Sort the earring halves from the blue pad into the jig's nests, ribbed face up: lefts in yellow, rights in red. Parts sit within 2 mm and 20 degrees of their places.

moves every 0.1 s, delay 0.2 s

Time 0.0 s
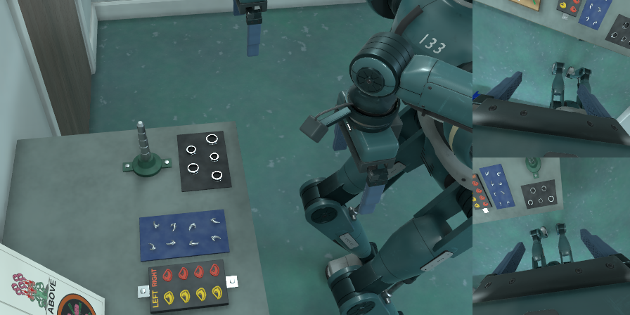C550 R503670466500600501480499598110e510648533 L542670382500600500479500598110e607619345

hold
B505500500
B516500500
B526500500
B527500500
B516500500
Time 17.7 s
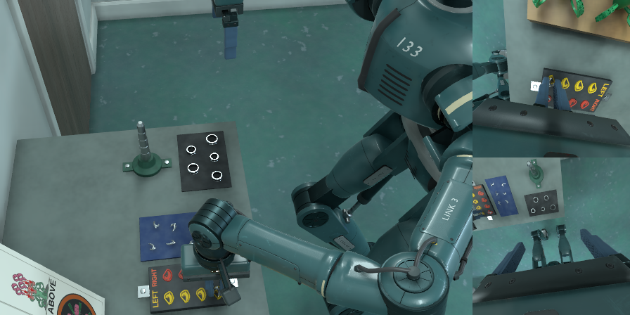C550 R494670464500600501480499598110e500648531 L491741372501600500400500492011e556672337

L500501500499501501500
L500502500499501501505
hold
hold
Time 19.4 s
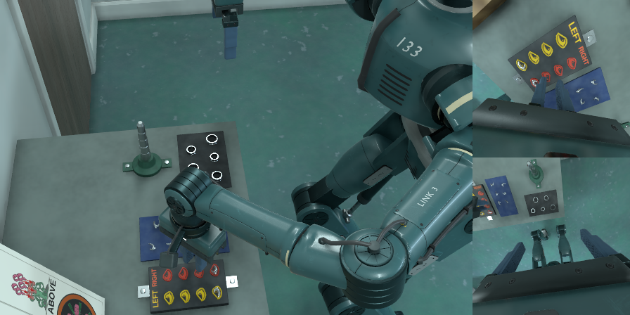C550 R494670464500600501480499598110e500648530 L479738386500600499425500566020e545672346

L479503523500540501500
L486507517500528501500
L493508508500515501500
L498507502500505500500
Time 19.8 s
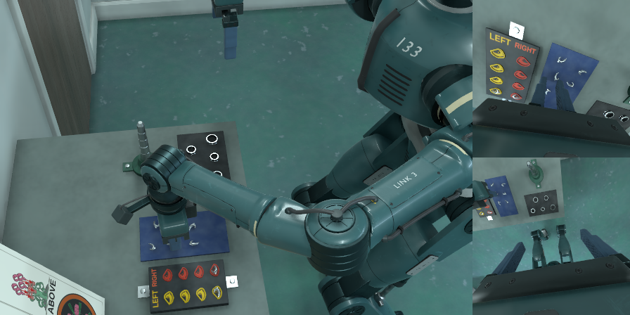C550 R493670464500600501480499598110e500648530 L470739398500600499481501598020e534672358

L500504500
hold
hold
hold
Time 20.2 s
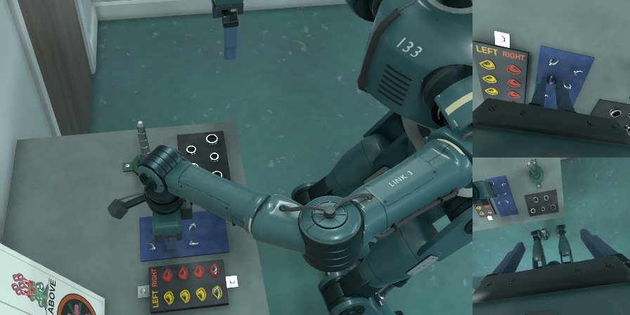C550 R494670464500600501480499598110e500648530 L469741399500600499489501599020e532674360

L499504499499504500500
L499507499499508500500
L500507500500506500500
L500504500
hold
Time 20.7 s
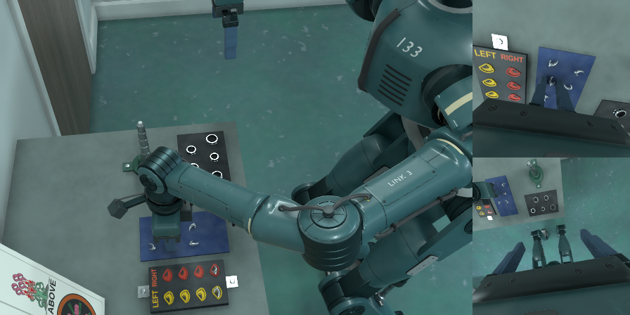C550 R494670464500600501480499598110e500648530 L469743399500600498495502600020e532674361

hold
L500500500500500500497
hold
hold
L500500500500500500497
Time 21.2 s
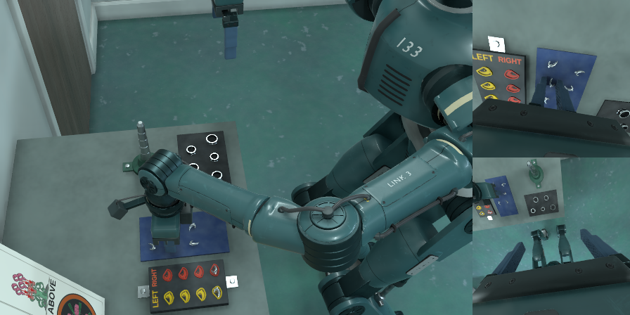C550 R494670464500600501480499598110e500648530 L468744399500600499497501600020e532675361

hold
L500500500500500500497
hold
L500500500500500500497
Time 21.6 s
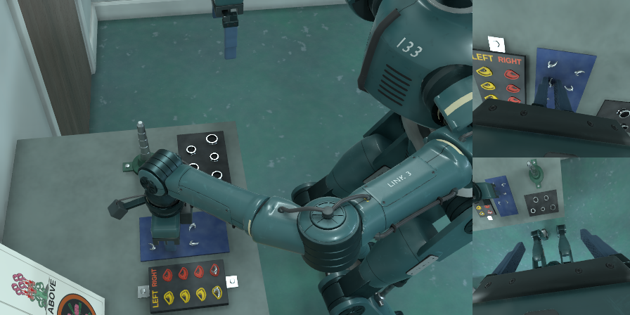C550 R494670464500600501480499598110e500648530 L468744399500600499497501600014e532675361

hold
hold
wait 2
L500494500
L500488499500498500500
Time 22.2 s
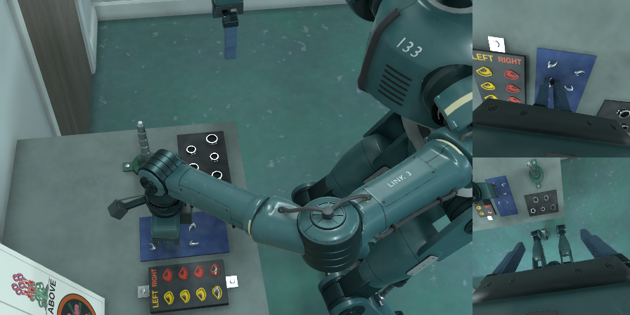C550 R494670464500600501480499598110e500648530 L468744399500600499497501600011e532675361

L502485495500491500500
L503487489500482500500
L505493482500471500500
L507498476500462500500
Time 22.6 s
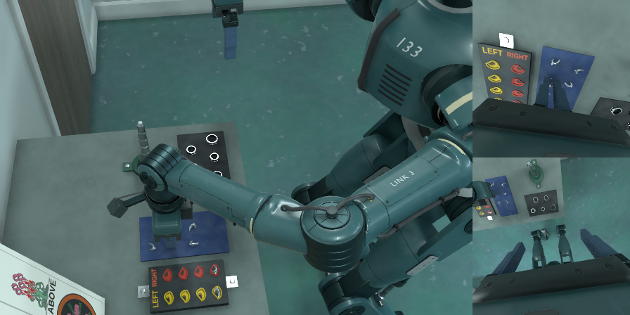C550 R494670464500600501480499598110e500648530 L469739397500600499487501599011e533673360

L508499474500458500500
L507499475500458500500
L507500475500458500500
L507501474500457500500
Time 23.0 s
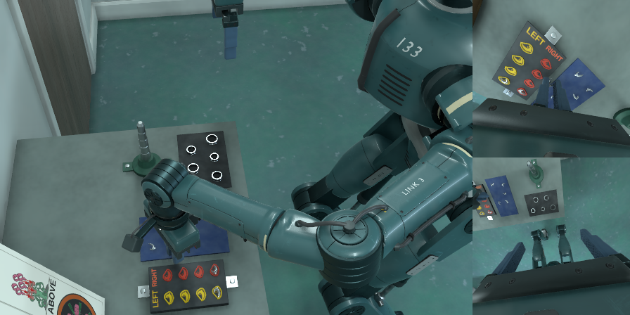C550 R494670464500600501480499598110e500648530 L472738387500600499436501576011e538672353

L507500474500458501500
L507500475500460501500
L506504480501467500500
L505508486501476500500
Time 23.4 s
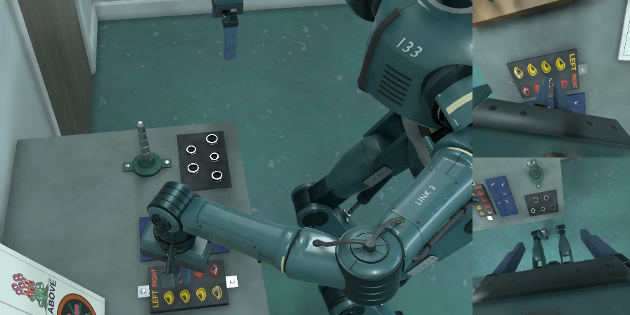C550 R494670464500600501480499598110e500648530 L475738376499600498403500523011e543672347

L502508493500487500500
L501507498
L500504500
hold
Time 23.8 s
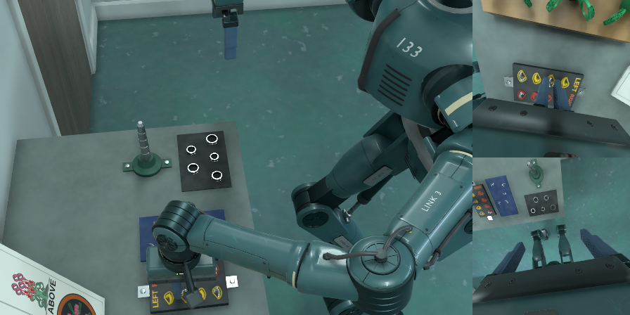C550 R494670464500600501480499598110e500648530 L477741370499600499400499492011e547673344

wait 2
L500501501
L500502501500500500505
L500502501
hold
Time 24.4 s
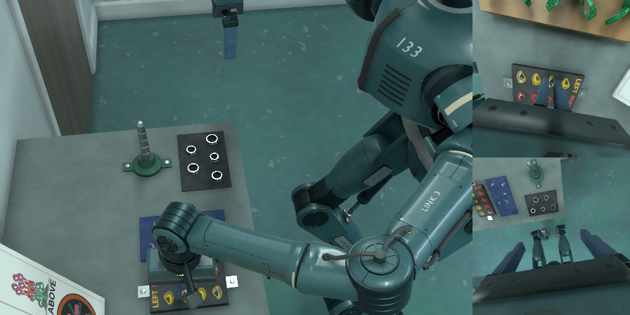C550 R494670464500600501480499598110e500648530 L477741370499600499400499493011e547674344

hold
hold
hold
L500495500
L499490502500499500504
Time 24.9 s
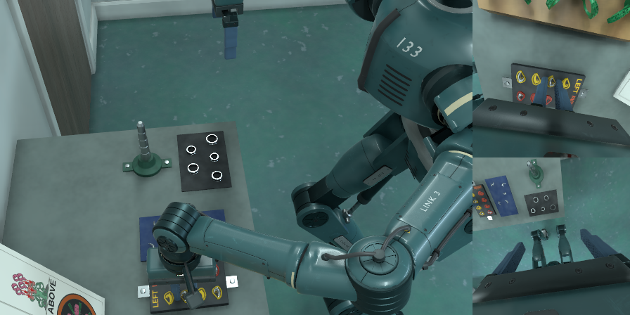C550 R494670464500600501480499598110e500648530 L477742371499600499400499492016e547674344

L494490509500492500500
L489493518500484499500e486495513
L482496527500474499500e479496521
L477499535500466500500
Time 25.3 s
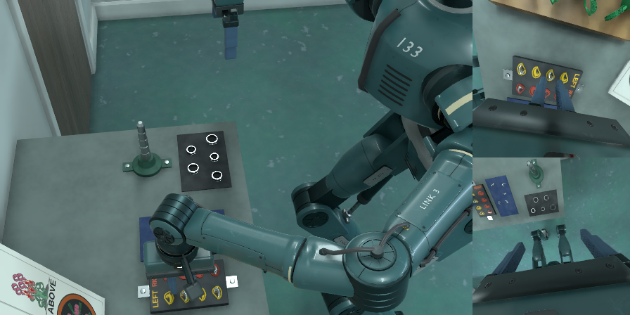C550 R494670464500600501480499598110e500648530 L475739373500600499401499484020e546673345

L475500540500463500500
L475500539500464501500
L480504532500471501500
L486508522500479500500
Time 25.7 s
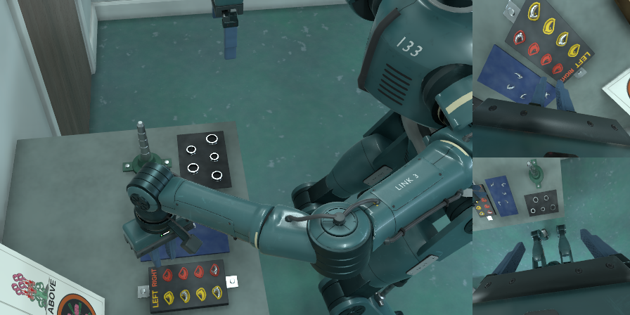C550 R493670464500600501480499598110e500648531 L465738389500600499421500438020e535672357

L493508511500489500500
L498506503500497501500
L500504500
L500502499
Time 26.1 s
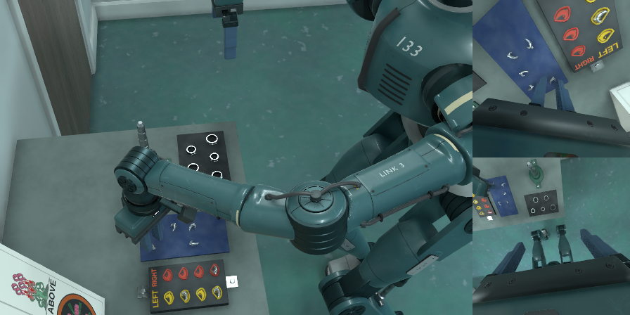C550 R493670464500600501480499598110e500648531 L460741397500600499440499420020e528674367

L500500499500500500500
L500500500
L500501500500501500500
L499504500500504500500
L499507499500507500500
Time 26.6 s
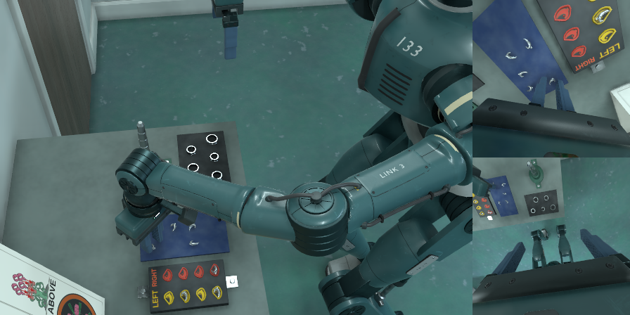C550 R494670464500600501480499598110e500648531 L460741397500600499440499420020e528675367

L499507500
L500504500500502500500
L500501500
hold
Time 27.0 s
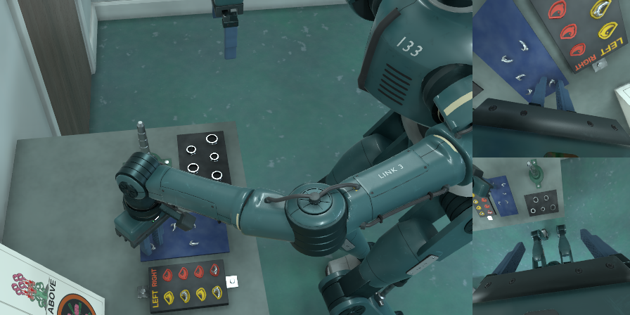C550 R494670464500600501480499598110e500648531 L460744397500600499435499424020e528676368

L500501499500500500497
hold
L500501499500500500497
L499501500500500500497
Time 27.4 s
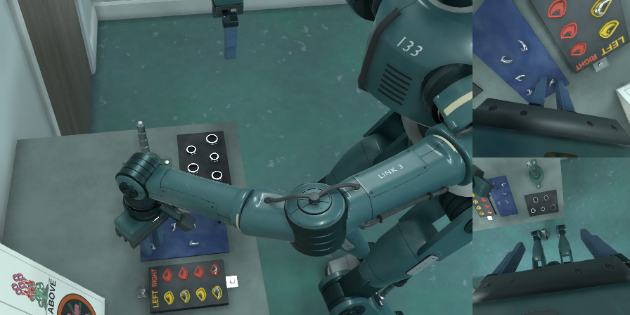C550 R494670464500600501480499598110e500648531 L460744397500600499434499425018e528676368

L500501500500500500497
L500501500500500500497
L500501501500500500497
hold
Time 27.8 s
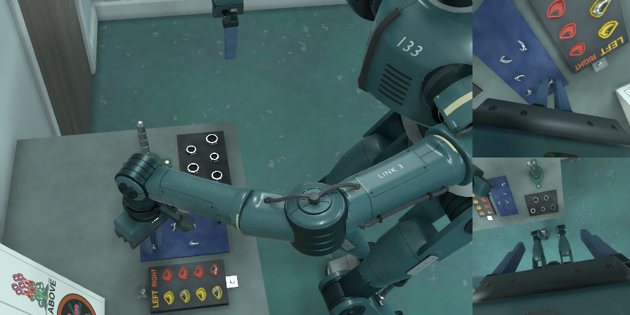C550 R494670464500600501480499598110e500648531 L460744397500600499434499425012e528676368

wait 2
L500494500
L501488499500501500500
L504485492500509500500
L509487484500519500500
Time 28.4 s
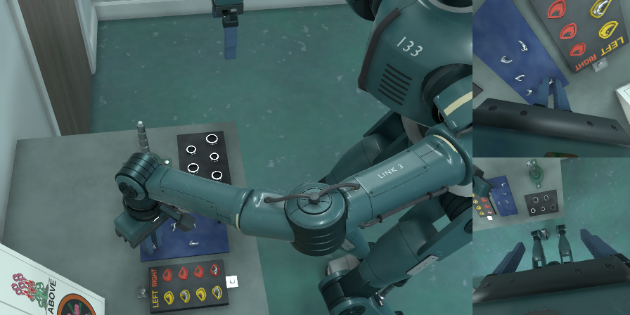C550 R493670464500600501480499598110e500648531 L460742397500600499434499425011e528675367

L513492475500531500500
L516498469500538500500
L515504471500534500500
L511507479500525500500
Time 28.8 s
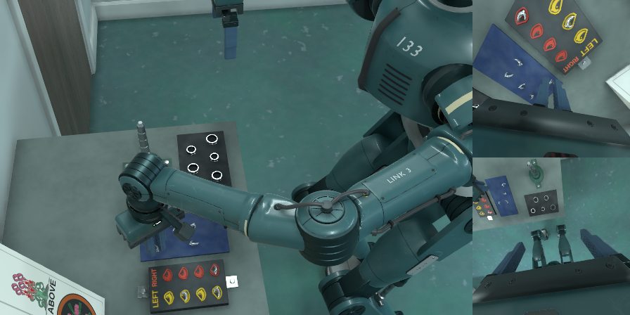C550 R494670464500600501480499598110e500648531 L463738390500600499416499446011e532673361

L506508489500513500500
L502507497
L500505500500500499500
hold
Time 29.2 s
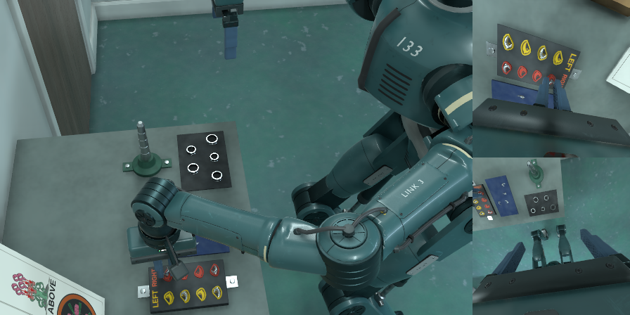C550 R494670464500600501480499598110e500648531 L468740381499600499402499481011e538674353

L500500500
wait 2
L500501500
L500501500500500501505
L500501500
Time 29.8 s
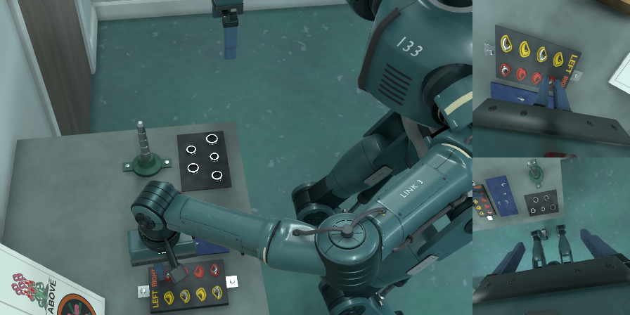C550 R494670464500600501480499598110e500648531 L468741381500600499402500481011e538674354

hold
hold
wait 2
L500495500
L499491502500500500503
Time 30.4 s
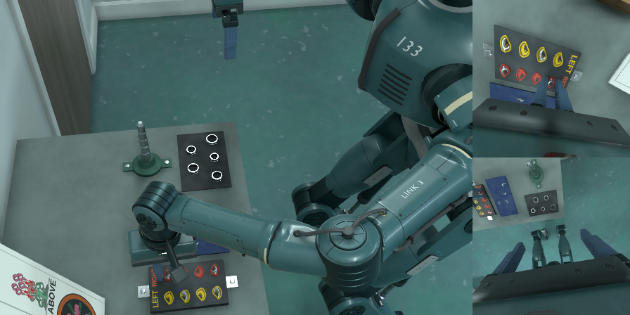C550 R494670464500600501480499598110e500648531 L468742381499600499402499481016e538674353

L497490509
L495492519
L491496531
L488499540
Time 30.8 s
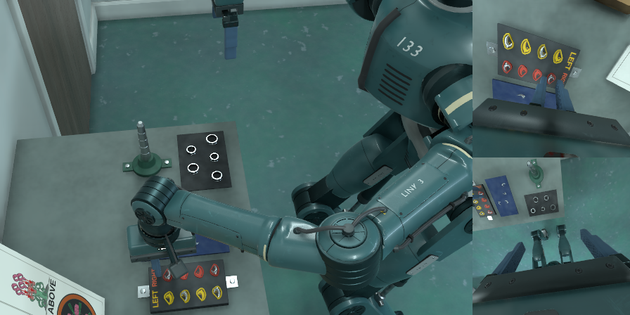C550 R494670464500600501480499598110e500648531 L468739382499600499402499481019e537673354

L488500543
L488500542
L490504534500500500500
L493507524
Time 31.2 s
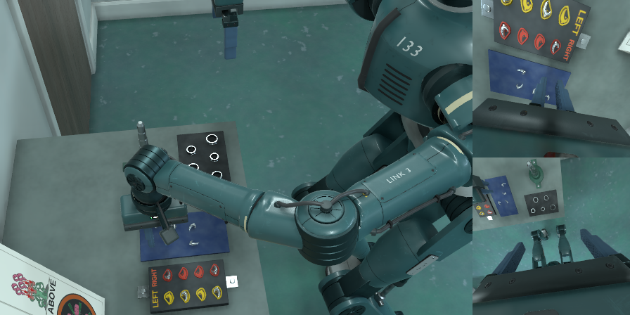C550 R493670464500600501480499598110e500648531 L463738398499600499402499481019e530673364

L497508513
L499507504
hold
L500502500
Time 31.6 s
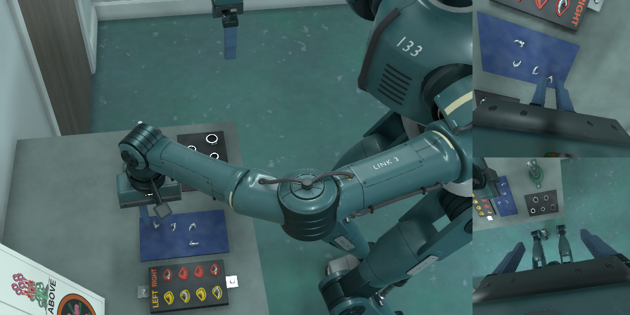C550 R493670464500600501480499598110e500648531 L460740409500600499402499481019e526675373

hold
hold
L500503500500502500500
L500507500500504500500
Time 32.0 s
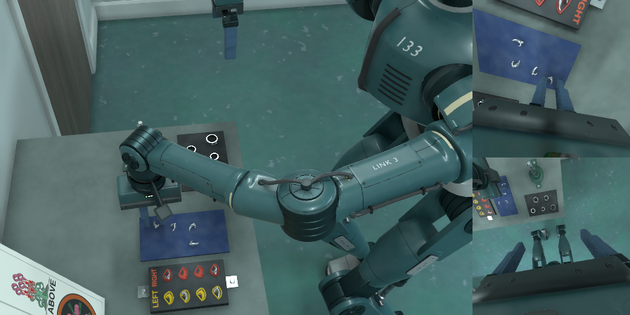C550 R494670464500600501480499598110e500648531 L460741410499600499402499481019e526675374

L501507500
L500504500
L500502499
hold
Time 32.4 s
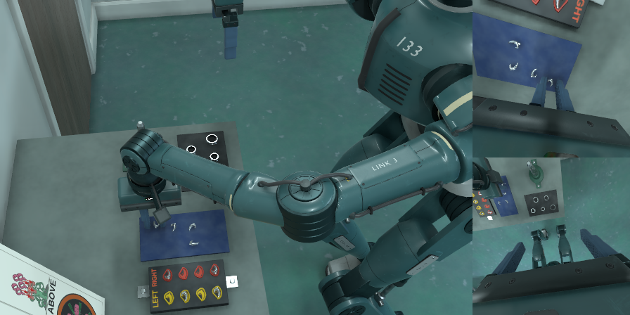C550 R494670464500600501480499598110e500648531 L460743410499600499401499485019e526677374

L500500500500500499497
L500500500
L500500500500500500497
hold
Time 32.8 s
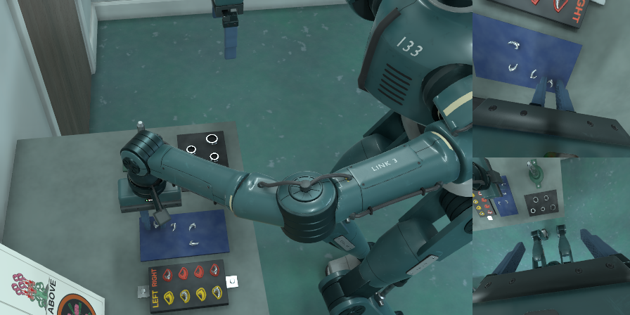C550 R494670464500600501480499598110e500648531 L460744409500600499401500485016e525677374

L500500500500500500497
hold
L500500500500500500497
hold
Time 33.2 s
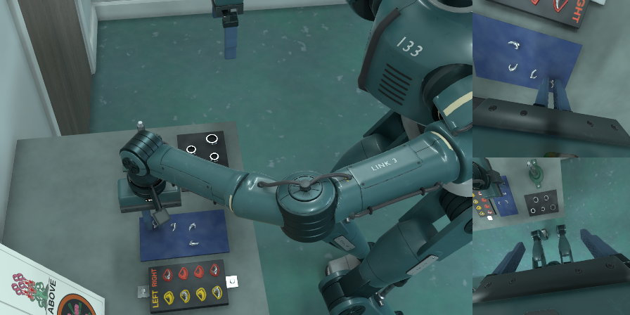C550 R494670464500600501480499598110e500648531 L460744409500600499401500485011e525677374

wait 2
L500494500
L500488500500498500500
L501485496500489500500
L503486490500479500500
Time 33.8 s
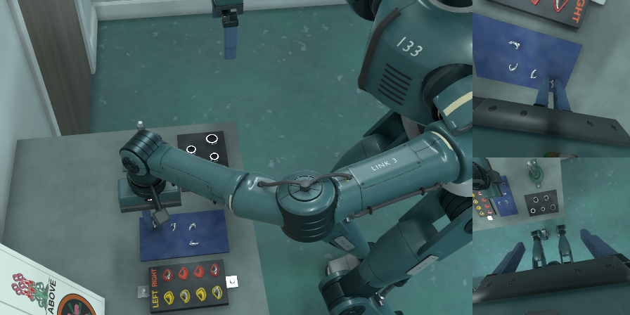C550 R493670464500600501480499598110e500648531 L460743409500600499401500485010e525676374

L504492484500465500500
L505498479500455500500e507495484
L505500478500451500500
L505500478500450500500
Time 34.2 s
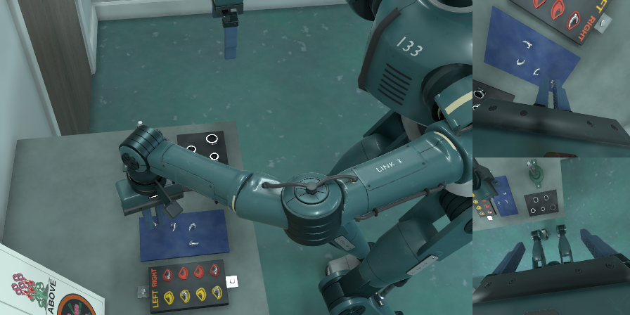C550 R494670464500600501480499598110e500648531 L461738405500600499411499454010e527674370

L506500478500450500500
L506500477500450500500
L505500477500450500500
L505500477500449500500
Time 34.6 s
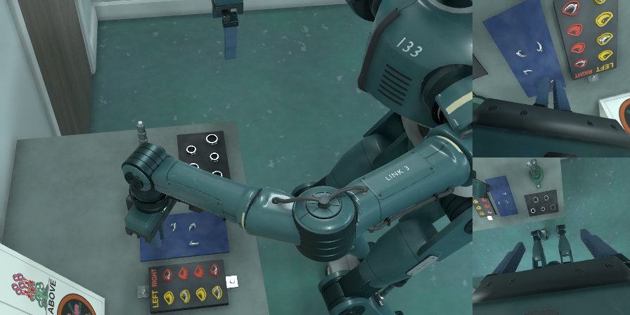C550 R494670464500600501480499598110e500648530 L463738395500600499467499406010e531672363

L506500478500450500500
L506500478501450500500
L505500478501449500500
L505501478500450499500
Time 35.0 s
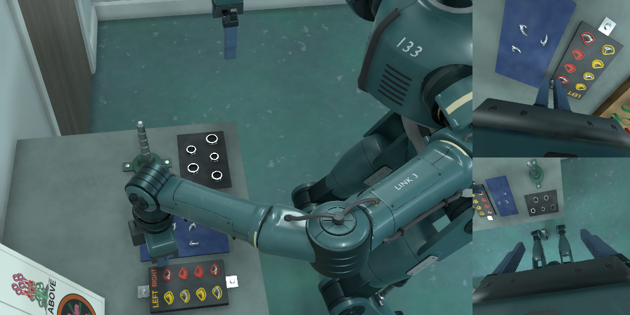C550 R494670464500600501480499598110e500648530 L466738385500600499541499409010e535672357

L505501477500450499500
L505501478500451500500
L504503482500460500500
L503506488500472500500
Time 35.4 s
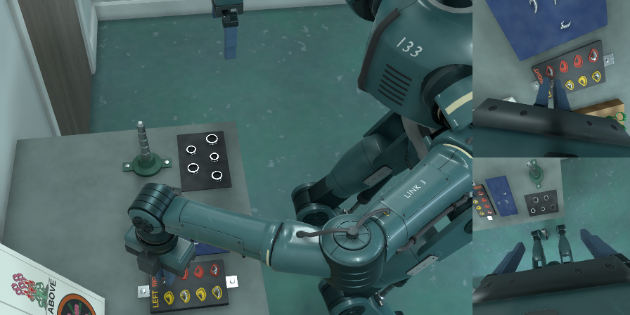C550 R494670464500600501480499598110e500648531 L468738376500600499593500463010e539673352

L502508493500485500500
L501507498
L500504500
hold
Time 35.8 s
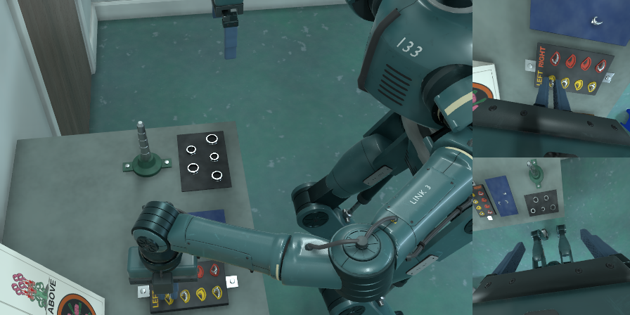C550 R494670464500600501480499598110e500648530 L470740370500600499600500507010e542674349

hold
L500501500499500500500
L500502500499499500506
L500502500
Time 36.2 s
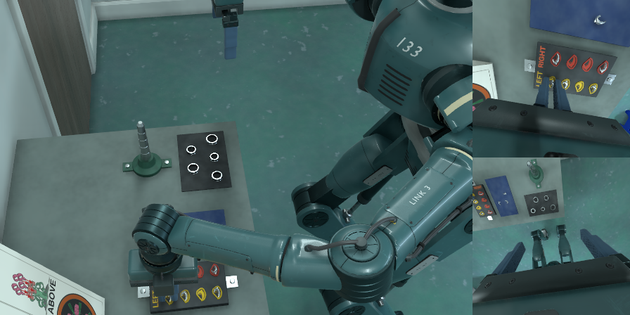C550 R494670464500600501480499598110e500648530 L470741370500600499600500507010e542674349

hold
hold
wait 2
L500495500
L501490501500502500503e502492498
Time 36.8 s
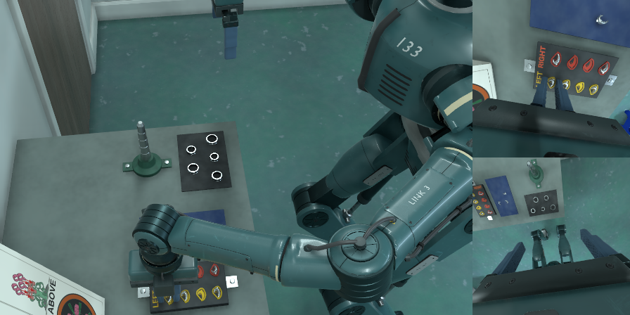C550 R494670464500600501480499598110e500648530 L470742370500600498600500508016e541675349

L502490507500509500500e501492499
L505493514500519500500e501495499
L508497524500530500500
L510499530500538500500
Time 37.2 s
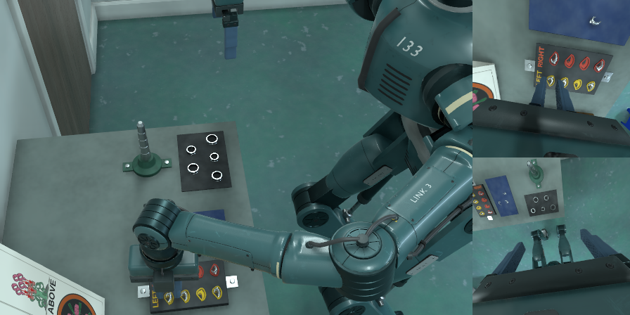C550 R494670464500600501480499598110e500648531 L470739371500600498600500502019e542672349

L510500533500542499500
L510500533500543499500
L511500533500543500500
L511501531500541500500
